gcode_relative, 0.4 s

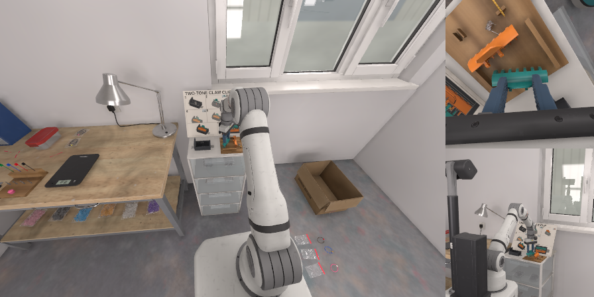R 700 2 937, 0 1 -100, -79 61 0, 35. Camera 4 137 1551, 70 -11 -70, -16 -99 0

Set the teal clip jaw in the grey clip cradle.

G91 G1 X-0.4 Y0.3 Z13.0 A0.0 B0.0 C0.0 S32.3
